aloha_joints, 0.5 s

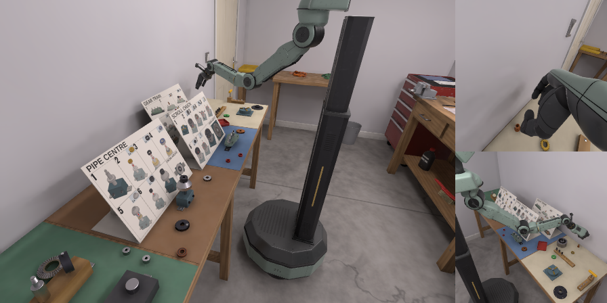R joints 24 43 61 -10 -58 53, 838 -326 175, 44 17 -88, 41 -91 3, 17, tips 22 31 128, 23 82 130, 8 52 90, -14 48 79. Torso joints 739. Base. Camera 23 1312 654, 28 -83 -49, -94 -33 3
[0.413, 0.751, 1.058, -0.169, -1.012, 0.925, 0.15, 0.022, 0.031, 0.128, 0.023, 0.082, 0.130, 0.008, 0.052, 0.090, -0.014, 0.048, 0.079, 0.739, 0.000, 0.000, 0.000]

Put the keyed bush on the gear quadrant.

[0.413, 0.752, 1.058, -0.169, -1.012, 0.925, 0.15, 0.022, 0.031, 0.128, 0.023, 0.082, 0.130, 0.008, 0.052, 0.090, -0.013, 0.049, 0.080, 0.686, 0.000, 0.000, 0.000]
